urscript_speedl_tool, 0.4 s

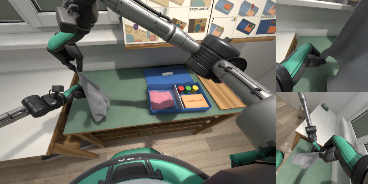R -207 227 260, -3 100 0, -100 -3 -5, 0, tips 13 39 124, 17 48 125, 6 45 63, -10 43 56, -22 42 51. L -249 452 304, 64 75 18, 27 0 -96, 0, tips 15 -41 126, 16 -53 126, 7 -45 63, -10 -43 56, -22 -42 51. Base. Head -8 49. Camera 568, 1 81 59, 100 -1 0

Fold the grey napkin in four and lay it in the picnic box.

speedl(in_tool([0.024, 0.040, 0.003, 0.00, 0.00, 0.00]), a=5) # right
rq_move(255) # right
set_thumb([0.000, 0.000, 0.000]) # right
set_index([0.000, 0.000, 0.000]) # right
set_middle([0.000, 0.000, 0.000]) # right
set_ring([0.000, 0.000, 0.000]) # right
set_little([0.000, 0.000, 0.000]) # right
speedl(in_tool([-0.009, -0.055, -0.070, -0.38, -0.28, 0.49]), a=5) # left
rq_move(255) # left
set_thumb([0.000, 0.000, 0.000]) # left
set_index([0.000, 0.000, 0.000]) # left
set_middle([0.000, 0.000, 0.000]) # left
set_ring([0.000, 0.000, 0.000]) # left
set_little([0.000, 0.000, 0.000]) # left
set_base([0.000, 0.000, 0.000])
set_head([0.00, 0.00])
